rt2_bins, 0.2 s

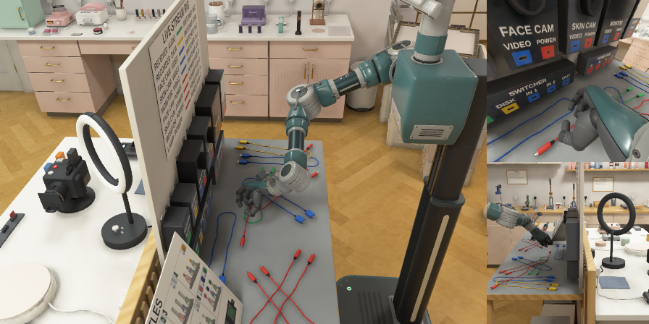R 556 166 75, 44 31 -84, 58 -82 0, 11, tips 17 28 107, 18 66 108, 6 43 74, -10 41 66, -21 39 59. Base. Camera 427 1151 972, 10 -81 -58, -99 -10 -3

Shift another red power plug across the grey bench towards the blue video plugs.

0 132 137 129 127 128 158 225 128 128 128 128 128 128 128 128 128 128 128 128 128 128 128 128 128 128
